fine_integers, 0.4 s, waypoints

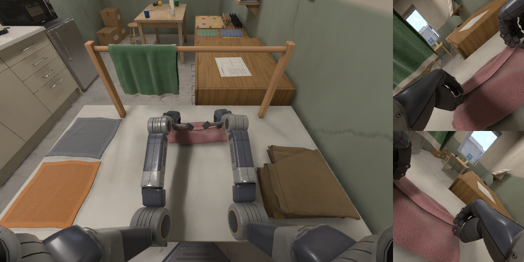R 658 -105 855, 26 3 -97, 96 13 26, 4, tips 16 37 124, 21 56 125, 4 57 125, -12 58 122, -28 59 109. L 646 96 854, 25 -3 -97, -96 10 -25, 3, tips 15 -38 124, 21 -56 125, 4 -57 125, -13 -57 122, -28 -59 109. Base. Head 0 48. Camera 113 0 1418, 67 0 -74, 0 -100 0
65817,-10520,85467,19377,22267,2856,427,1558,3738,12350,2124,5639,12503,432,5693,12469,-1229,5765,12197,-2755,5932,10944,64582,9621,85425,-19753,22020,-2863,310,1532,-3820,12374,2058,-5586,12495,415,-5673,12481,-1274,-5714,12165,-2799,-5909,10923,0,0,0,1,8376

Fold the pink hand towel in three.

65017,-10520,85267,19398,22671,2404,0,1670,5348,11762,2015,4811,12212,431,5178,12343,-1230,5752,12198,-2747,5923,10945,63582,9621,85225,-19904,22373,-2411,535,1521,-3698,12461,2059,-5693,12553,413,-5706,12540,-1275,-5701,12166,-2798,-5899,10924,35,2,-2,12,8382
